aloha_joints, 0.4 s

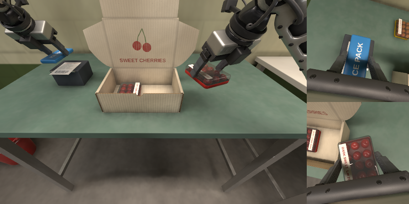R joints 76 39 -42 112 -108 110 37, 471 -166 137, 43 16 -89, 36 -93 1, 86. L joints 101 57 -81 79 -102 75 23, 606 371 145, 59 0 -81, 0 -100 0, 55. Torso joints 230. Base. Head 0 41. Camera 124 0 311, 75 0 -66, 0 -100 0
[1.759, 0.992, -1.413, 1.386, -1.772, 1.316, 0.396, 0.50, 1.320, 0.678, -0.738, 1.952, -1.881, 1.920, 0.649, 0.78, 0.230, 0.000, 0.000, 0.000, -0.002, 0.720]

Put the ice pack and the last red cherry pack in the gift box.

[1.767, 0.989, -1.410, 1.380, -1.768, 1.325, 0.392, 0.48, 1.487, 0.376, -0.970, 1.750, -2.017, 1.932, 0.996, 0.76, 0.225, 0.000, 0.000, 0.000, -0.002, 0.720]
